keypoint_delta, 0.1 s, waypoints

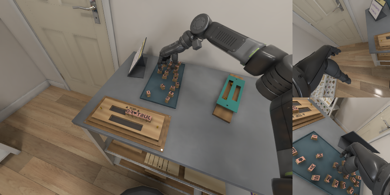R 113 334 489, 0 100 -1, -98 0 20, 16, tips 15 25 124, 15 69 126, 6 43 74, -10 40 65, -21 39 59. L -381 129 114, 0 100 0, 20 0 -98, 96, tips 15 12 123, 21 -106 124, 4 -106 125, -13 -107 122, -28 -104 102. Base. Head -12 35. Camera 405, 4 75 66, 100 -5 0

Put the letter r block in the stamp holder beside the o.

R506518509496500505504500499t501500501i500500500m500500500r500500500l500500499 L500500499501500501501499501 B501500500 E501499
